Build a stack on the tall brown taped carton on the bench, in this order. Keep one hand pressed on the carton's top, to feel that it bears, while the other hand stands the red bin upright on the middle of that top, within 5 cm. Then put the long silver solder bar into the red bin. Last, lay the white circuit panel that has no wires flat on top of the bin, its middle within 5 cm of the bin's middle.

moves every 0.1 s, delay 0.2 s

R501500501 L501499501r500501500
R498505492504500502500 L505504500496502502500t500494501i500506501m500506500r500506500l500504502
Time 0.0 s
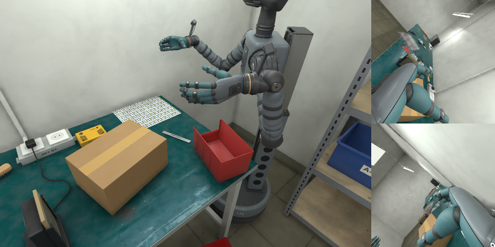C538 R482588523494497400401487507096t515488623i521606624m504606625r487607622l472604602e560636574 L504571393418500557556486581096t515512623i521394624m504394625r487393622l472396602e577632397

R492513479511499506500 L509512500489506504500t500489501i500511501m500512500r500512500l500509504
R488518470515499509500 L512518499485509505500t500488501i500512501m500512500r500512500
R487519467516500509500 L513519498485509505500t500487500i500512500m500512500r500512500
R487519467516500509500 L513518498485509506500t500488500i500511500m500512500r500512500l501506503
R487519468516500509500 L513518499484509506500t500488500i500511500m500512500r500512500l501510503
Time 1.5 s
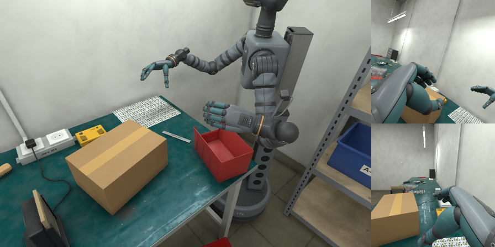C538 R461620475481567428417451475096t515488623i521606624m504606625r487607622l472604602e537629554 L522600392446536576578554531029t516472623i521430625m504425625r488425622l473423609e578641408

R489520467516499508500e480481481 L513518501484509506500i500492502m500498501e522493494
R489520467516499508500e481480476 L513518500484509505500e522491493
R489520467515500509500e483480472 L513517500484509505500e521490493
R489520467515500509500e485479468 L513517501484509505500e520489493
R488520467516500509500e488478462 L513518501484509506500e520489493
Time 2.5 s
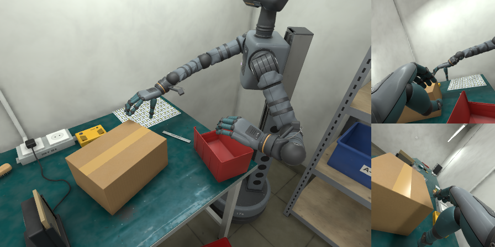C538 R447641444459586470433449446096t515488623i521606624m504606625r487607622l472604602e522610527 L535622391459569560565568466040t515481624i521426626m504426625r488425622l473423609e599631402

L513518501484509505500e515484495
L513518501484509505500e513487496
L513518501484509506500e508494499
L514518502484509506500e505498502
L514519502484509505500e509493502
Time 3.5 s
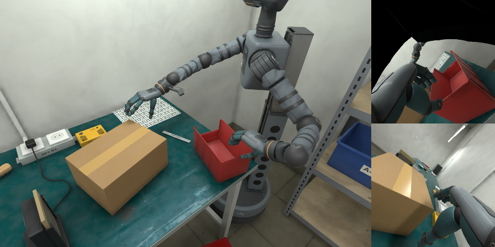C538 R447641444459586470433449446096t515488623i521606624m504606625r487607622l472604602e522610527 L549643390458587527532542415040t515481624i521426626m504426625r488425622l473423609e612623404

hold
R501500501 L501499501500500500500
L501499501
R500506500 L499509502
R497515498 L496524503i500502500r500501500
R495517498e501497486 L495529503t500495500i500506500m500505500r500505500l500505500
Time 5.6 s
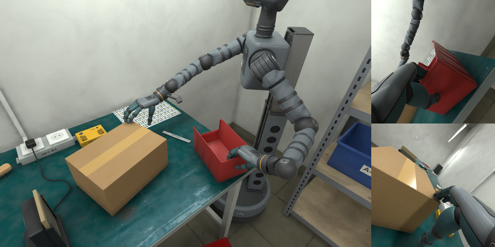C538 R445649442459586469433448446096t515488623i521607624m504608625r487607622l472604602e523609521 L548661391458587524529538412009t515466625i521443625m504442626r488441622l472439609e611627407

Lt500497499i500501499m500501499r500507500l500507500
Ri500497501m500496501 Lt502479493i499508496m500503497
Rm500495501 Lt505464484i499514493m500506495l501502499
Lt506458477i499518491m501509495r501507497l502505498
Ri499496501 Li499518491r501508496
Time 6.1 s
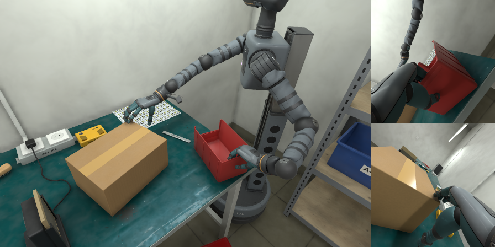C538 R445649442459586469433448446096t515488623i521607624m504607625r487607622l472604602e523609521 L548661391458587524529538412000t515464624i521449624m504448624r487448623l471444610e612627407

L501499501l501504499
Li499520490m500508496
Li500521489l500501500
Rm499495501 Li499520489
hold
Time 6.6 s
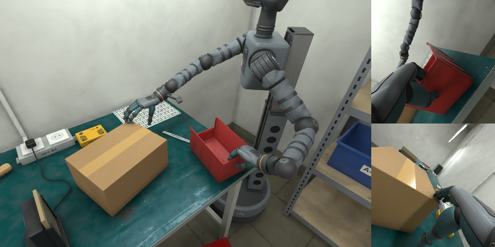C538 R445649442459586469433448446096t515488623i521606624m505607625r487607622l472604602e523609521 L548661391458588523529537412000t516461624i521448624m505449623r487450622l472447609e612627407

hold
L501498501
Ri500496501
Ri500495501
Ri499494502 L501498502
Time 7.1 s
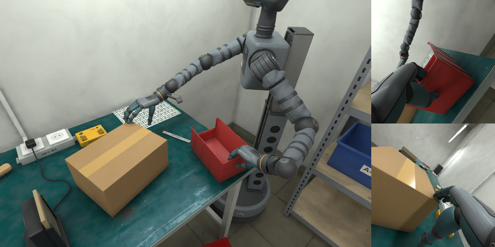C538 R446649442459586469434448446096t515488623i521605624m504606625r487607622l472604602e523609521 L548661391458588523529537412000t516461624i521449624m505449623r487450622l472447609e612627407

Ri499493502m499496501
Ri499492502
Ri499491502
Ri499491502
Ri499490502m499497501
Ri499489503 L501491501
Ri499489503 L501476501501498501500t504462478l500502499
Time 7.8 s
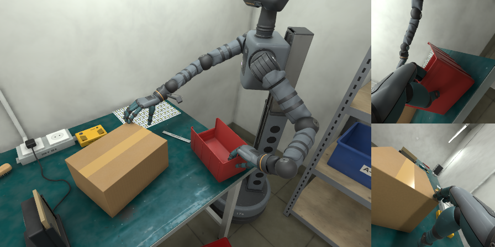C538 R446649442458585469434448446096t515488623i521603625m504605626r487607622l472604602e523609521 L548661391458588523529537412000t516461624i521449624m505449623r487450622l472447609e612627407

Rm500498501 L501462501501495501500
Rm500499500 L502453502501492501500
L502448502501490501500
L501446502501488501500e511486499
Rm501500500 L495448502502486501500e506491498
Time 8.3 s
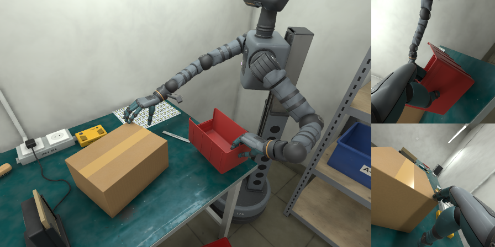C538 R446649442458585469434448446096t515488623i522602625m503605626r487607622l472604602e523609521 L548641391456588518539537416000t516461624i521449624m505449623r487450622l472447609e616622407

Ri498490502 L486451503502484501500e497499495
Rm501501500 L475458503501483501500e488505491
L464468503501482501500e481508488
L456478504501482501500e474511485
Ri498490502m500501499 L451486504501483502500e474507484
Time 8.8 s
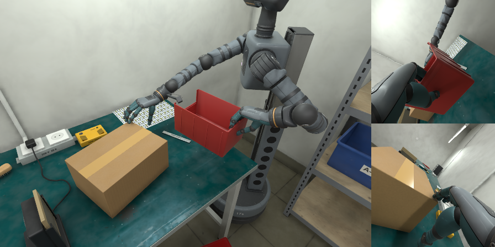C538 R446649442458585469434448446096t515488623i521602625m504605626r487607622l472604602e523609521 L537617392453588504562536431000t516461624i521449624m505449623r487450622l472447609e614621403

L449492503501484502500
L448497503501485502500
L448500504501486502500
Ri497490502 L448501504500486502500
L448501503500486501500
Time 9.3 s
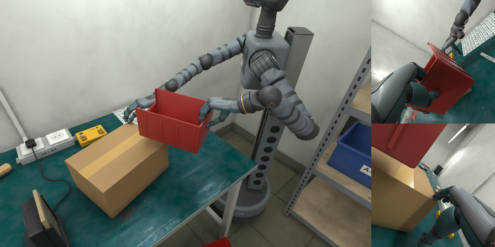C538 R446649442458585468434448446096t515488623i521602625m504606625r487607622l472604602e523609521 L509614393453588491579537452000t516461624i521449624m505449623r487450622l472447609e601619393

L448501503500486502500
L448502503500486502500
L448501503500486502500
L448501503499487502500
Ri499490502 L448501503499486502500t503462478i498521489r502507497l500501500
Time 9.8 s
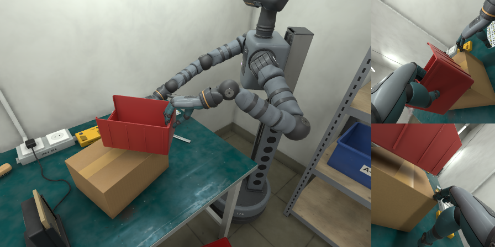C538 R445649442458585468434448446096t515488623i520602625m504606625r487607622l472604602e523609522 L480615394458588480589537474000t516461624i521449624m505449623r487450622l472447609e581606381

L458501501499488502500
L479499500
hold
hold
hold
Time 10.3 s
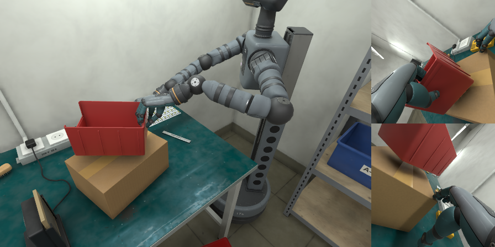C538 R445649442458585468434448446096t515488623i521601625m504606625r487607622l472604602e523610522 L463616395461588473592537487000t516461624i521449624m505449623r488450622l471447609e566590378

L501499500499500502500
hold
L502501500
L506509499499500499500
L508515498498500497500
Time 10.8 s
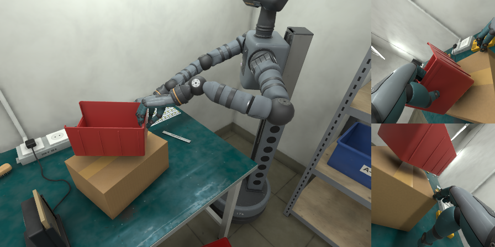C538 R445649442458585468434448446096t515488623i521602625m504606625r487607622l472604602e523609522 L463616394460587472592538487000t516461624i521449624m505449623r488450622l471447609e566591378

L507514498
L504509499
L503507501
L502506501500500501500
Lt502462478i499521488r501506497l501502500
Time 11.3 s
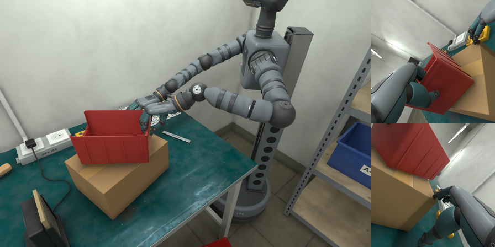C538 R445649442458585469434448446096t515488623i521602625m504606625r487607622l472604602e523609522 L465623393463588471593534486000t516461624i520449624m505449623r488450622l471447609e568593378

R501504505
hold
hold
L501502501499500499500t501474488i500515493m500505497r501504498
Lt500494498i500504498m500501499r500501500l500499500
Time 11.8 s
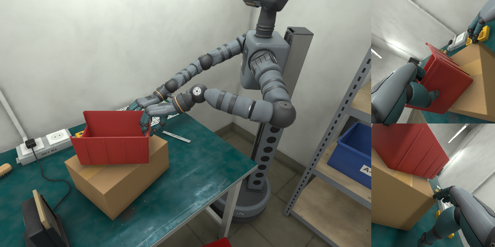C538 R445649442458585469434448446096t515488623i521602625m504606625r487607622l472604602e523609522 L465624393463588471593534486000t515461623i520448624m505449623r488451622l472448610e568593378

Lt500501500i499500500m500499500r500499500
Lt500501500i499499500m500499500r500498500l500498500
L503502501500500500500t500502500i500499500m500498500r500498500l500497500
L503502501t500502500i500498500m500498500r500497500l500497500
Lt499507500i500493500m500492501r500492500l500493500
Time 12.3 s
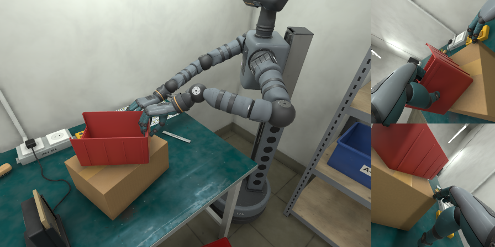C538 R445649442458585469434448446096t515488623i521602625m504606625r487607622l472604602e523609522 L465624393464589471593534486003t516463624i520445625m505447624r488448622l472446610e568592378

Lt499513500i500485500m500486501r500483500l500485500
Lt500513500i500481499m500485501r500486500l500487500
Lt500508500i501488500r500491499l499488500
Li501497501m499495501r500494500l501494499
Lr500496500
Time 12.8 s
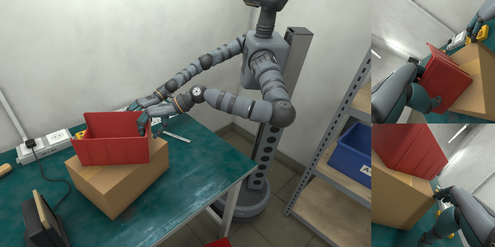C538 R445649442458585469434448446096t515488623i521602625m504606625r487607622l472604602e523609522 L466625393464589471593533486034t515477624i520427624m505431625r488432622l471430610e568593378

L501495501
L502483502i500501500l500499500
R503498507 L502472502
R509481511 L502468502
R513469513e489483526 L502468502
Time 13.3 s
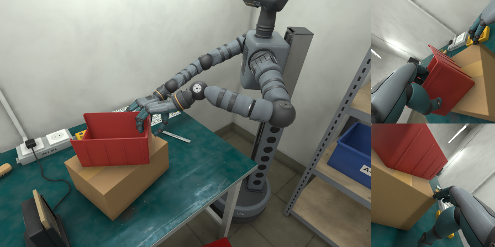C538 R446648442459586469434448446096t515488623i520600626m504606625r487607622l472604602e523609523 L466618393464589471593533486035t515478624i521428626m504429626r488428622l472426609e567592378

R510476508i500504499 L503467502
Ri501511498 L503472501
Ri502512497 L502485501
R502500500 L501495501
Ri501503499
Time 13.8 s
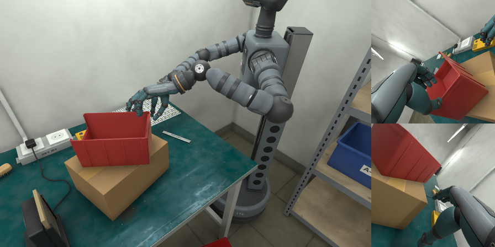C538 R449640445459586470433449446096t515488623i520603625m504606625r487607622l472604602e520605530 L466604394464589471593533486034t515478624i521428626m504429626r488428622l472426609e565589378

L502499501
hold
R502499501
hold
R503499501 L502500501
R503498501
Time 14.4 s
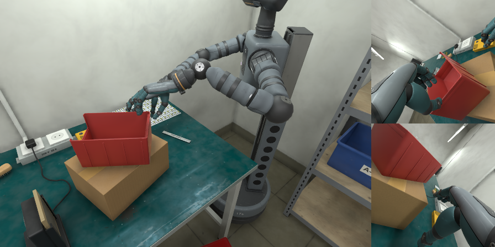C538 R449640445459586470433449446096t515488623i521605624m504606625r487607622l472604602e520605531 L466604394464589471593533486034t515478624i521428626m504429626r488428622l472426609e565589378

L502500501
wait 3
Lt500502501i499498501m500501499
Lt500510502i498488502m500513491r500508496l501503500
Lt500522502i496476501m501522475r501523483l503517494
Lt500529499i495472498m502525460r502531462l506532477
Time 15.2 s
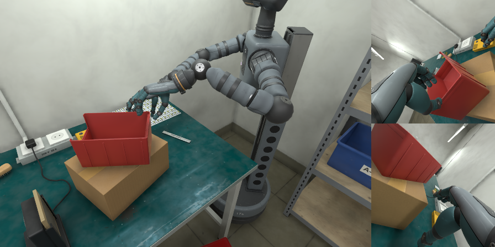C538 R449640445459586470433449446096t515488623i521605624m504606625r487607622l472604602e520605531 L466604394464589471593533486036t515479624i521427626m504430625r488428622l472426609e565589378

Lt500524497i496479496m502514461r502521455l505530460
Lm501503478r501509467l502516461
Lm500502492l501503475
Lm500500496r500500497l501500492
R502499502 Lt501499500i500501500r500499495l501500496
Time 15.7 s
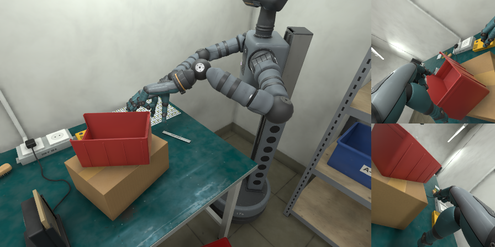C538 R449640445459586470433449446096t515488623i521605624m504606625r487607622l472604602e520605531 L466604394464589471593533486071t515511623i515395624m506456578r490461572l478462566e565589378

R509494515500500499500 L515507503503497500500t501494501i500506501r500499496e510509499
R519488532501501498500 L534518506508493500500t500488501i500511501e523528501
R524483543502502498500 L542527510511490500500t500487500i500515498
R526482545502501498500 L538532514512489500500t500488495i500514492
R525483545502501497500 L529539517512489500500t500488489i500514485
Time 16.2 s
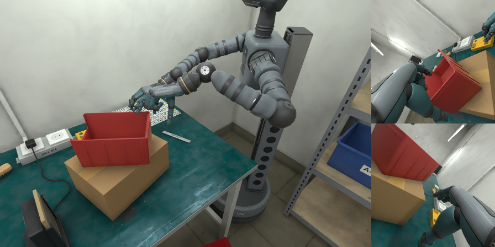C538 R454637454460587471431451446096t515488623i521605624m504606625r487607622l472604602e520604545 L475610395466591476594534495058t515503624i515404625m506456574r490460566l479461560e574599379

R524484545502501496500 L520543519512489501500t501488484i501511486
R524483544503501497500 L510545522511489502500t500490487i501510491
R525483544503501497500 L502546524510489502500t501489492i501505496
R524485542503502497500 L498542525509489502500t499495498i500503498m500500499r500500499l500500499e486505501
R522486538503502497500 L497537525507489501500t500500499i500501500m501500500l500499500e478502499
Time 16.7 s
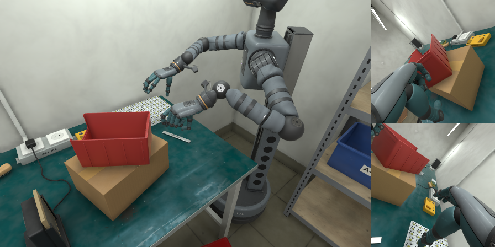C538 R467627478463590476428456446096t515488623i521605624m504606625r487607622l472604602e526597570 L487633406467594489591534523028t516484608i516425608m506456574r490460566l479461560e582612383

R521487536503501497500 L498535524507489500500t500498500i500502501e479522510
R523486539503501496500 L499535528509487499500t501496499i501506499m500500499l501500500e483550529
R526485543503502496500 L499535535510485498500t500501500i500501500m499500500l500501500e483559541
R527485544504503496500 L500530539509485497500t500499500i500501500e480549544
R527486544505503496500 L502526538508485496500i500498501m500500501
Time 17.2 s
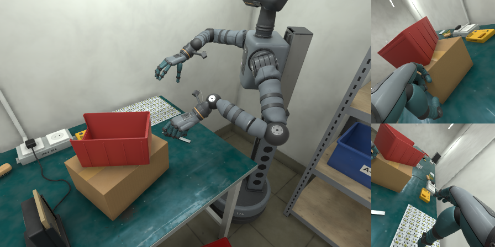C538 R480620500468593481424463446096t515488623i521605624m504606625r487607622l472604602e539588587 L485654420468595497582529548020t517478606i517430607m506456574r490460566l479461559e572629394

R528486543505502496500 L503522536508485496500r500500501
R528486542505502495500 L504519535508485495500
R528487542506503495500 L504516535508485494500l501499500
R528487542506503495500 L504515535508485494500
R528487542505503495500 L504515534508484494500
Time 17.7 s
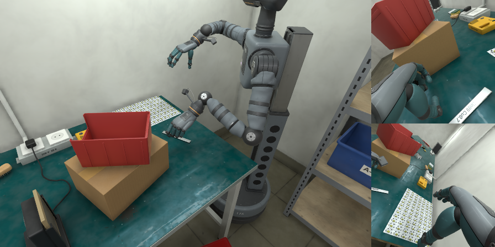C538 R494613524474596491419473448096t515488623i521605624m504606625r487607622l472604602e561582600 L486667441476597503566514574020t516478607i517429608m506456574r490460566l478462559e563646419

R527486542505503495500 L504513530507486495500e488507535
R527487542506503495500 L503507516504493498500
R524488536505503496500
R514493519 L501500499
R505497505501500499500
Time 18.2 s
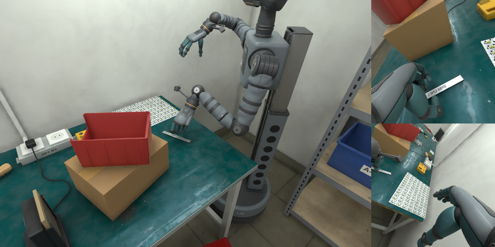C538 R509606548482598502414485451096t515488623i521605624m504606625r487607622l472604602e584582605 L488673455482598509549501587020t516477607i517429608m506456574r490460567l479461559e558649433

L500500499
hold
hold
hold
R500500498 L501500497
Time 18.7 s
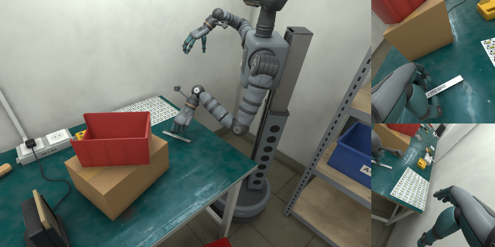C538 R511605551483599503414487451096t515488623i521605624m504606625r487607622l472604602e586582605 L488673455482598510549500587020t516477607i517429608m506456574r490460567l479461559e558649433

hold
hold
hold
L499512496
L498523494500499500500
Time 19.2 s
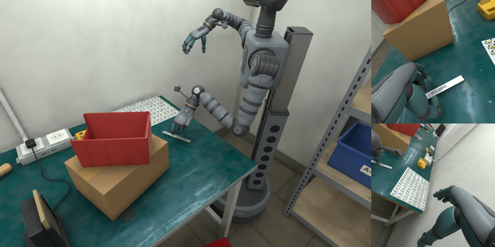C538 R511605551483599503414487451096t515488623i521605624m504606625r487607622l472604602e585582605 L488673455482598510549500587020t516477607i517429608m506456574r490460567l479461559e558649432

L499522495
L500515497
L500511498
L501509499
L501506499
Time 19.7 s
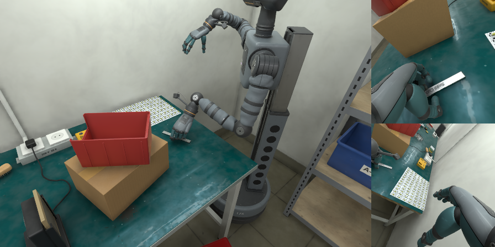C538 R511605551483599503414487451096t515488623i521605624m504606625r487607622l472604602e585582605 L487682453482598509549501587020t516477607i517429608m506456574r490460567l479461559e562650432

hold
hold
Lt501498501i500503500
Lt501495500i500505500
hold
Li501505500
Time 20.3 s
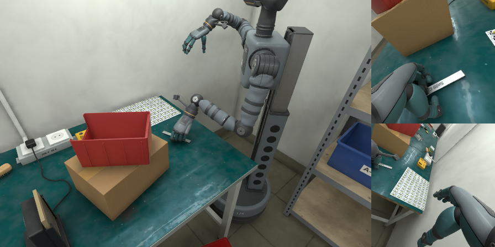C538 R511605551483599503414487451096t515488623i521605624m504606625r487607622l472604602e585582605 L487683453482598510549500587019t516477606i517430608m506456574r490460567l479461559e562650432

Li500505501
Lt500498501
Lt500498501i500505500
Lt500497501i501505500
Lt500496500i501505500
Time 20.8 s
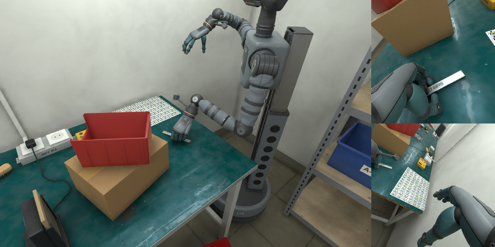C538 R511605551483599503414487451096t515488623i521605624m504606625r487607622l472604602e585582605 L486683453482598510549501587011t517473606i518437608m506456574r490460567l479461559e562650432

Lt500496500i500499500
Lt500498500i500501499
Lt500497499i500504498m500500499r500499499l500500499
Lt501493497i502509496m500500497r500500497l500500497
Lt501491496i502512494
Lm500500497r500500497
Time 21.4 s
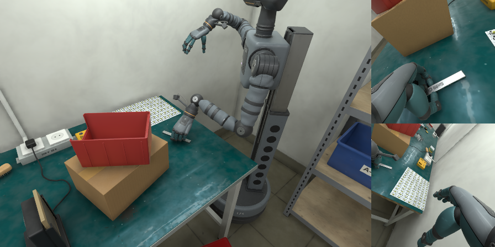C538 R511605551483599503414487451096t515488623i521605624m504606625r487607622l472604602e585582605 L487683453482598510549500587006t518469606i518440608m506456573r490460565l479461558e562650432

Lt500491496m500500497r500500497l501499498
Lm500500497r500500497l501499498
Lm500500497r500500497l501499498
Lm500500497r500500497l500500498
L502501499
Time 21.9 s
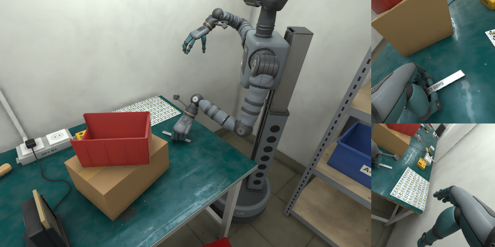C538 R511605551483599503414487451096t515488623i521605624m504606625r487607622l472604602e585582605 L487683453482598510549501587006t518468606i518440608m506456568r490460561l479460555e562650432

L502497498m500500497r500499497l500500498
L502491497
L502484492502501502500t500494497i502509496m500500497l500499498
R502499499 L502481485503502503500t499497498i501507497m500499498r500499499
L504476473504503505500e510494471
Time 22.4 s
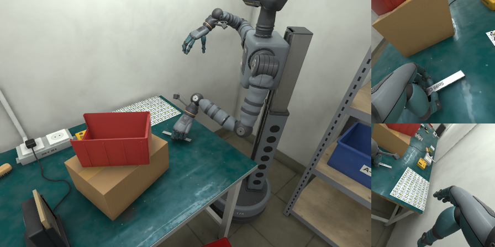C538 R511605551484599503414487451096t515488623i521605624m504606625r487607622l472604602e585582605 L487680451481598511549500587006t518468607i518440608m506456564r490459557l479459552e562650430

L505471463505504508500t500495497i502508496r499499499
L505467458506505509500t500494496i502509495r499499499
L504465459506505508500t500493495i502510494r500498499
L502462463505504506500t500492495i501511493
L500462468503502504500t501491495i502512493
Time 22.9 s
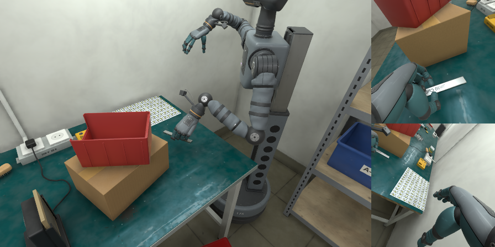C538 R511605550483599503414487451096t515488623i521605624m504606625r487607622l472604602e585582605 L488664433470593522556499583006t518468607i519440609m506455563r490458556l478459551e572644412

L499476480502501502500e499490485
L500492493e499495493
Lt500490494
hold
hold
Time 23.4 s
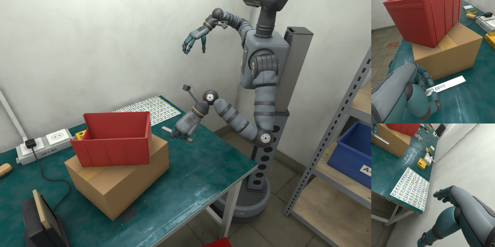C538 R511605550483599503414487451096t515488623i521605624m504606625r487607622l472604602e585582605 L488653424467591526558497581006t518469607i519440609m506455563r490457556l478459551e573639405

hold
hold
L500500500
hold
hold
hold
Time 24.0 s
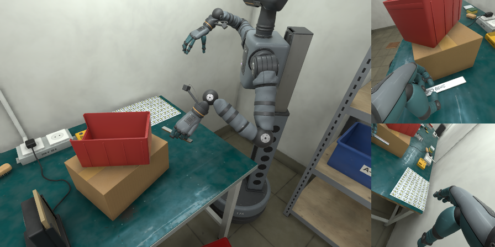C538 R511605550483599503414487451096t515488623i521605624m504606625r487607622l472604602e585582605 L488654424467591526558498581006t517468607i519440609m506455563r490457556l478459551e573639405

L499477495501501501500
L497456490502502502500
L495448486502503502500
L492449483501503502500e470481485
L489451480501502502500e472472478
L486454477e479460470
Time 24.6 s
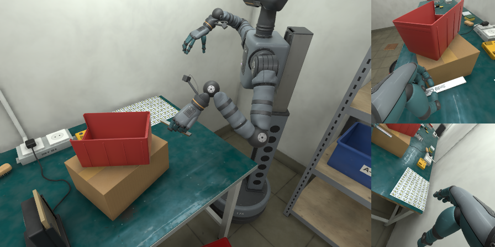C538 R511605550483599503414487451096t515488623i521605624m504606625r487607622l472604602e585582605 L486636420466589529561497580006t517468607i519440609m506455563r490457556l478459551e562634400

L483458474501500501500e488451467
L481460471e491453473
L478464468e488462484
L475468467500499500500e482472494
L473473470500498499500e479473498
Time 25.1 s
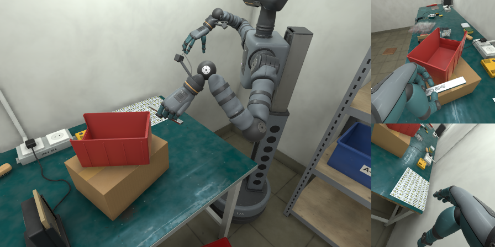C538 R511605550483599504414487451096t515488623i521605624m504606625r487607622l472604602e585582605 L476613406465589531562497579006t517468607i519440609m506455563r490457556l478459551e554611386

L472477473499497498500
L469484477498496496500
L465492485498496494500
L462499493498495491500
L461508503498494488500
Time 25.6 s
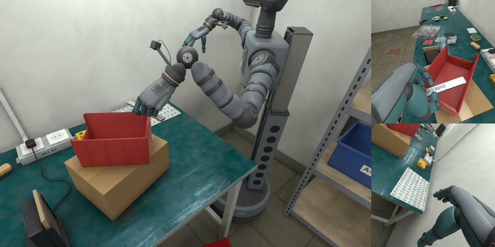C538 R511605550483599504414487451096t515488623i521605624m504606625r487607622l472604602e585582605 L460601390469591529557493582006t517468607i519440609m506455563r490457556l478459551e538599390

L463517510497494488500
L468526512496495489500
L477533510496496492500
L487539507498498496500
L495542504499499498500
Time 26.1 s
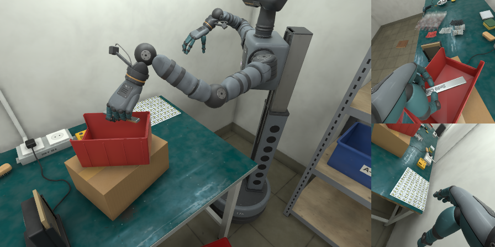C538 R511605550483599504414487451096t515488623i521605624m504606625r487607622l472604602e585582605 L441610391486596524547485587006t517468607i519440609m506455563r490457556l478459551e519592407

L500542501
L501540501
L502535501
L502529502
L501520501
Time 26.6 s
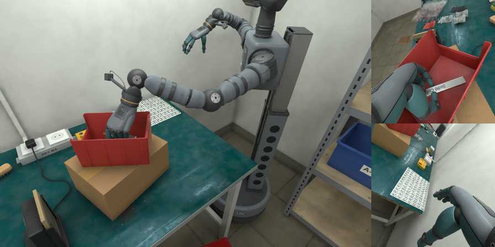C538 R511605550483599504414487451096t515488623i521605624m504606625r487607622l472604602e586582605 L439633392489597523545485588006t517468607i519440609m506455563r490457556l478459551e521602407

L501513501
L502511501
L502509501
L502505500
hold
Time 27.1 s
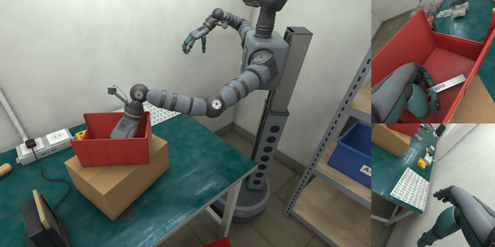C538 R511605550483599504414487451096t515488623i521605624m504606625r487607622l472604602e585582605 L439643392489597522545485588006t517468607i519440609m506455563r490457556l478459551e522606407

hold
L501500501
L501501501t501493496i501508496
Lt500498499i500502499
Lt500501500i500499500
Lt500502500i500498500
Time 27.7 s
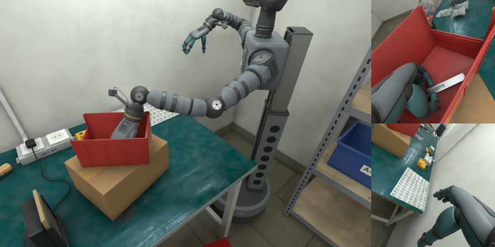C538 R511605550483599504414487451096t515488623i521605624m504606625r487607622l472604602e585582605 L439643392489597522545485588006t517469607i519440608m506455563r490457556l478459551e522606408

Lt500503500i500497500
Lt500503500i500497500
Lt500505500i499493500m500501503r500501502l500501501
Lt500503500i499495500m500501507r500504503l501503503
Lm500502507r500501505l500502505
